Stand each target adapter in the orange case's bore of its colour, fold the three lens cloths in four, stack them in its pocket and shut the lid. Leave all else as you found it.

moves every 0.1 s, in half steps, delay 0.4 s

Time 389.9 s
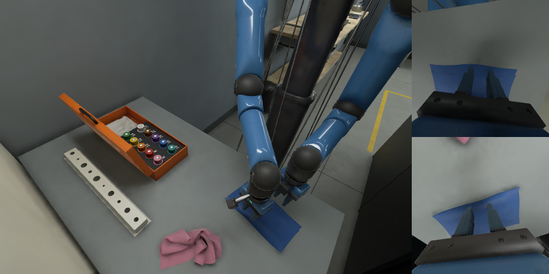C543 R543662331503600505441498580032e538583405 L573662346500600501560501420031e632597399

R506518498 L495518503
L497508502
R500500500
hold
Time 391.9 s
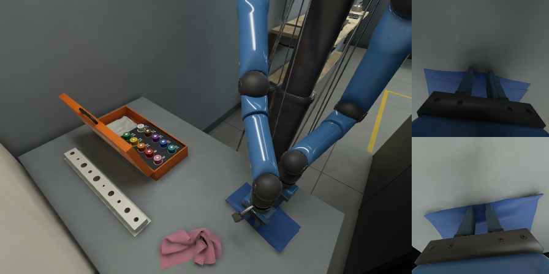C543 R546672329504600504434500575026e539577397 L569672349499600500566500425026e631598397

hold
R499506503500500500494 L501506502500500500494
hold
hold
hold
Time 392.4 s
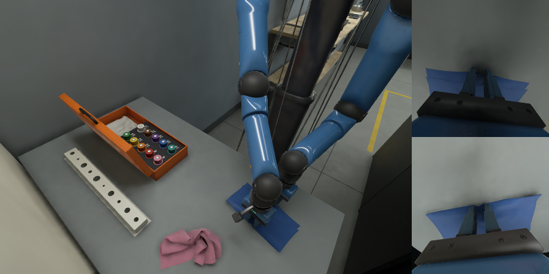C543 R546672329504600504434500575021e539577397 L569672348500600500566500425021e631598397

R499506503502500499495 L501506502502500499495
hold
R499506503501498502496 L502506499502500499497
hold
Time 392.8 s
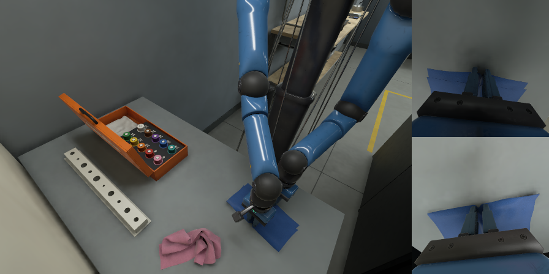C543 R546672329504600503434500575016e539577398 L569672349499600499566500425015e631597397

R499506503502500499495 L501506502500500500495
hold
hold
hold
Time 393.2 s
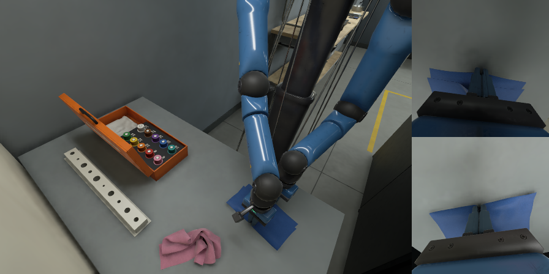C543 R546672329504600504434500575005e540577397 L569672348499600500566500425005e631598397

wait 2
R499504503
L503504501
R499498503 L503500501
R499492503 L501494502
R500486500 L500486500
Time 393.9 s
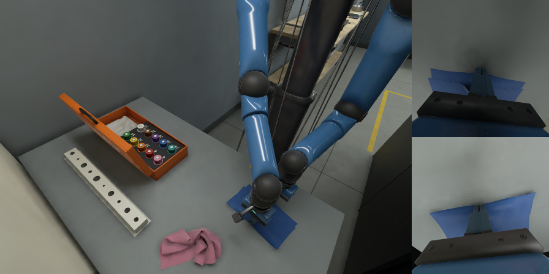C543 R547672329504600504434500575002e539577397 L569672348499600500566500425002e631598397

R501480502 L501480502
R501476502 L501476502
R500472500 L500472500
R500472500 L500472500
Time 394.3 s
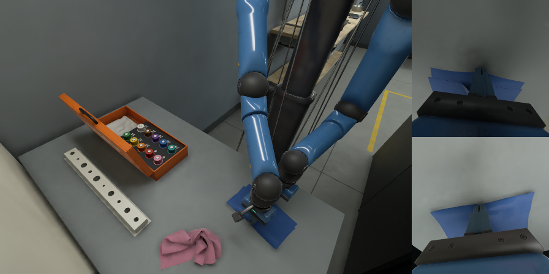C543 R546671329504600504434500575002e539578399 L569671348499600500566500425002e631598397

R500474500 L500474500
R498478501 L500478500
R498480501 L500482500
R500484500 L500486500
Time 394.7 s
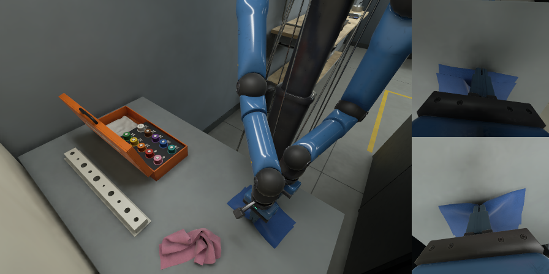C543 R547665329504600504434500575002e539581402 L569665349499600500566500425002e632597398

R500490500 L501490502
hold
L500498500
hold
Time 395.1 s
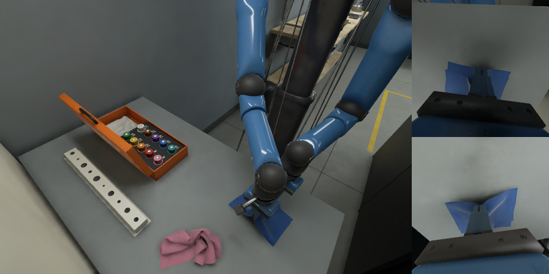C543 R546660329504600504434500575002e539582404 L569661348499600500566500425002e632597398

hold
R500492500 L500492500
R500482500498502501500 L500482500500502500500
R499466503498504501500 L500468500500504500500
R498454504500506500500 L502456499500506500500
R494446506500510500500 L500448500498508501500
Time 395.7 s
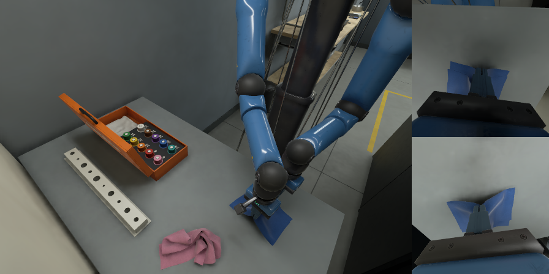C543 R546660329504600504434500575002e539582404 L569660349499600500566500425002e632597398

R489442509500514500500 L497444499498512501500
R482448516500518500500 L493450500498518501500
R478456521502522499500 L488458500500522500500
R473462524502526499500 L486462500500524500500
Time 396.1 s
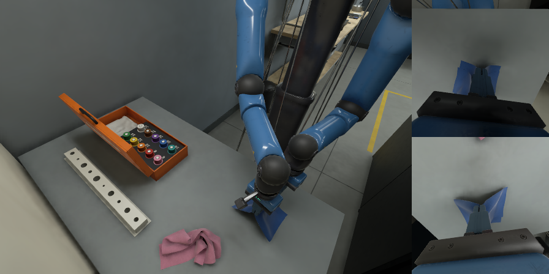C543 R546651329504600503437500578002e539585407 L569652348499600500563500423002e633597398

R470464524500528500500 L486462500498526501500
R468466527500528500500 L484464501498526501500
R467466530500526500500 L479466501498526501500
R462472533497526499500 L471470506497528499500
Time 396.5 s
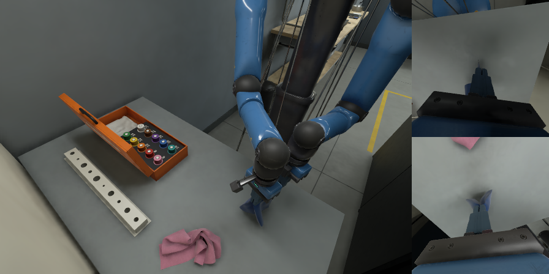C543 R542640333505600503449500586002e537587412 L568641348498600499552500414002e631598396

R454478536496526500500 L463476512494526499500
R449482539493524500500 L453480515493524500500
R447484540491522501500 L447482517491526501500
R447484543491524501500 L445482518491526501500
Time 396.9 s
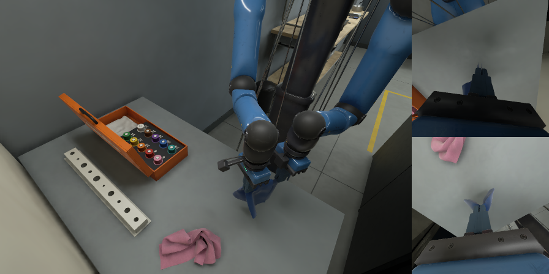C543 R535632339506600500468501595002e534591418 L563633348497600498533499406002e627598393

R447484543493524500500 L445482518491524501500
R448484542493522500500 L445482518491524501500
R447484540491522501500 L444482516490526499500
R447484540491524501500 L445482518490526499500
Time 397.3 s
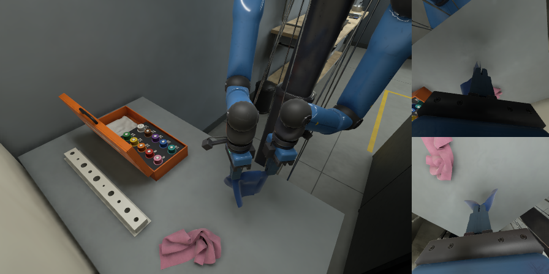C543 R523628348505600493487507599002e531594429 L553629352496600492514493401002e621599388

R446484541493524500500 L445482518491524501500
R447486543493524500500 L443484519493524500500
R447486543493524500500 L442484520493524500500
R446488541494522502500 L442488520494524502500
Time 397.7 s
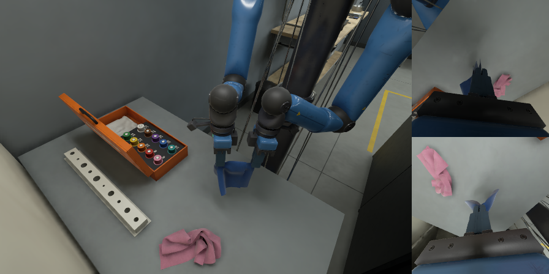C543 R510624358503599485507515599002e530597438 L539624356494599485492485401002e612599385

R446492541496522500500 L439492520496524500500
R444494542497522502500 L437494521497522502500
R443494545498522504500 L435494524497520502500
R445494544499522503500 L437494523498520501500
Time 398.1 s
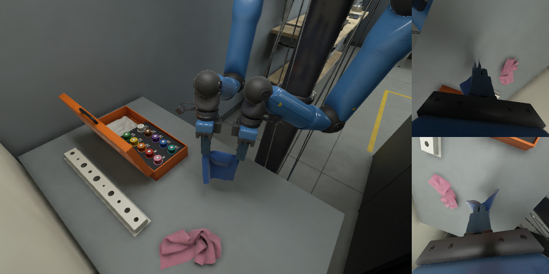C543 R498621368500598479524520595002e530598445 L526621361491598481474479406002e603597384

R445496544498522501500 L437494523498522501500
R445496544498522501500 L437496523498522501500
R445496544499522503500 L437496523498522501500
R447496540499522503500 L440494521498520501500
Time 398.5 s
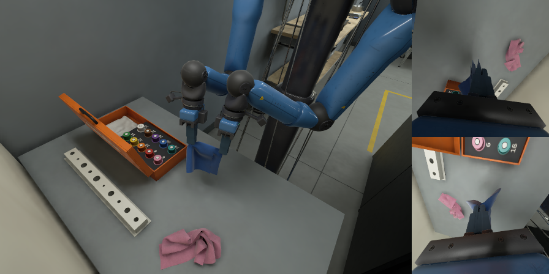C543 R487620376496597477538523590002e530598449 L513620365488597480461477411002e592595385

R452496537499520503500 L446496520498518501500
R461496532498516501500 L456496516499514503500
R470496524498512501500 L465496512499512503500
R481498514499508503500 L478498509498508501500
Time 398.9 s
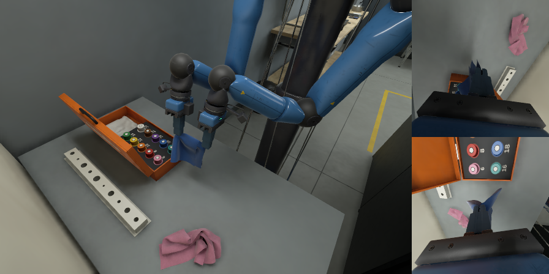C543 R475619386491597477552524582002e530598450 L499619370485597481447476419002e581591385

R489498509 L489498505498504501500
R496498505500502500500 L496498500500502500500
hold
hold
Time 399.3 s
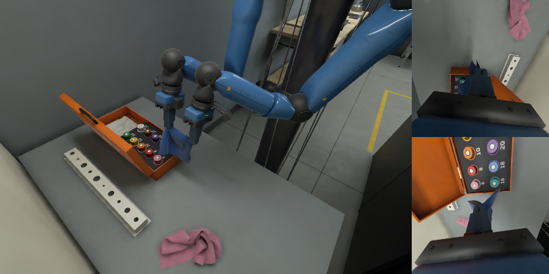C543 R466619393487596477561526575002e529598451 L490619374482597482439474425002e576588386

L500500500
hold
B500499500
B500496500
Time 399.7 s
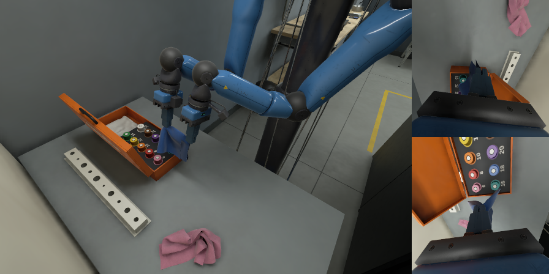C543 R466618393487596477562526574002e529598451 L489619374482597482438474426002e575588386

B501491500
B501484500
R497502502 B501477500
B502471500
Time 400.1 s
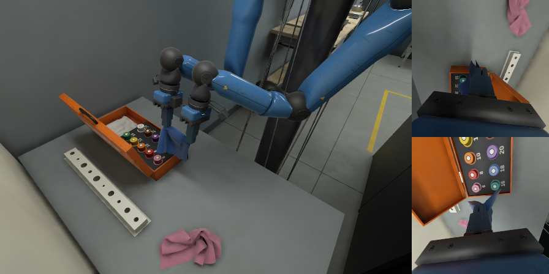C543 R465618393487596477562526574002e528598451 L489619374482597482438474426002e575588387

B503465500
B503460500
B503455500
B503452500
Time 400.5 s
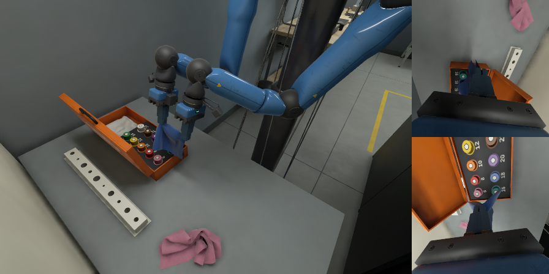C543 R456618400487596477562526574002e521598457 L479619381481597482438474425002e567588392

B503449500
B503447500
B503445500
B504444500
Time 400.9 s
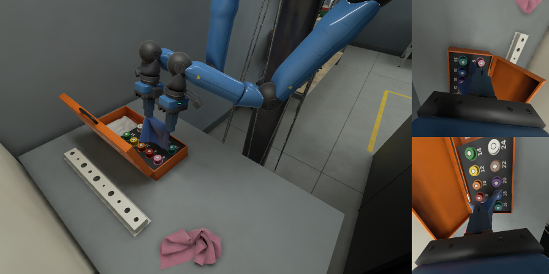C543 R440619412487596477562526574002e505598468 L463619393482597482438474425002e551588404

B504444500
B504445500
B503447500
B503450501
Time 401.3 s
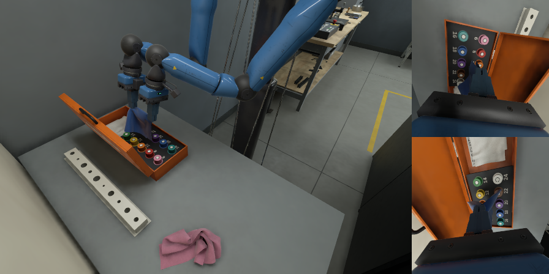C543 R420619427487596477562526574002e485598483 L443619407482597482438474426002e532588418

B503453501
B503457500
B502462500
B502468500
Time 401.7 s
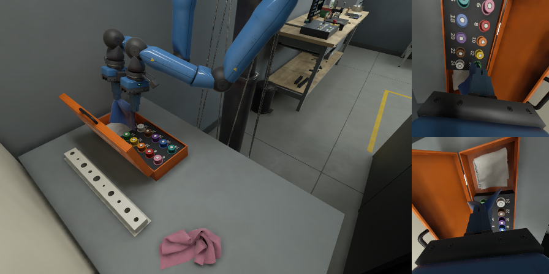C543 R400619440487596477562526574002e466598496 L423619421482597482438474425002e512588432

B502474500
B502480500
B501486500
B500493500
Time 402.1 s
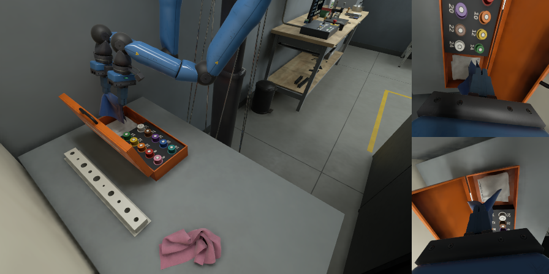C543 R387619450487596477562526574002e452598507 L410619431482597482438474425002e498588442

hold
hold
hold
hold
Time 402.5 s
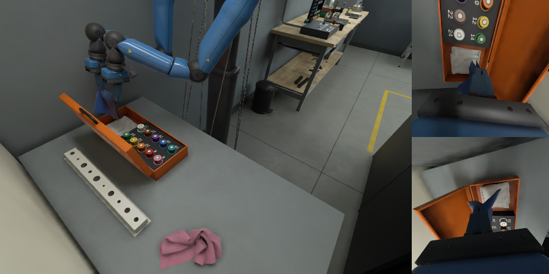C543 R383619453487596477562526574002e447598510 L406619434482597482438474425002e493588446

hold
hold
hold
hold
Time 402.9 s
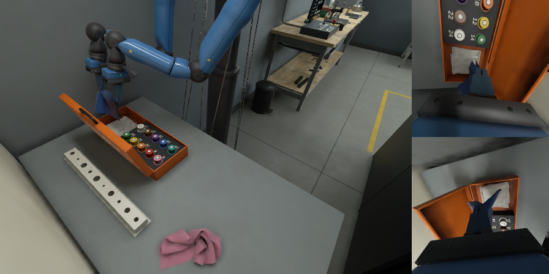C543 R384619452487596477561526574002e447598510 L407619433481597482439474425002e493588446

hold
hold
hold
hold
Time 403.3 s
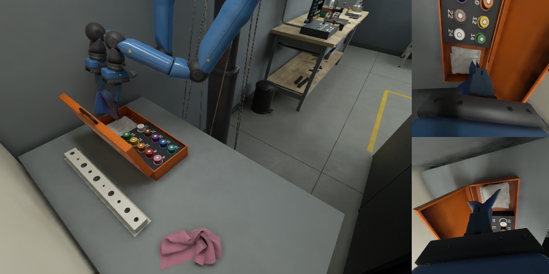C543 R384619453487596477562526574002e447598510 L407619433482597482438474425002e493588446

B499500500
B490500499
B476500499
B468501499
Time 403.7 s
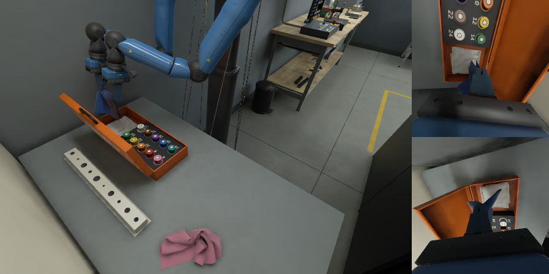C543 R384619452487596477562526574002e447598510 L407619433482597482439474425002e493588446

B473501499
B487500499
hold
hold
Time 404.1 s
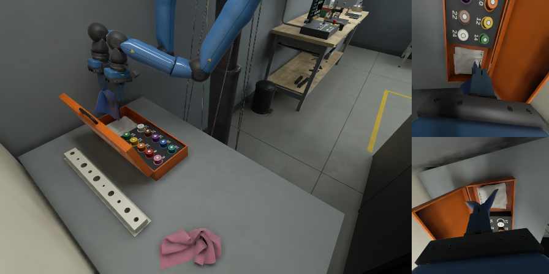C543 R389619460487597477562526574002e452598517 L412619441482597482438475425002e498588452

hold
hold
hold
hold
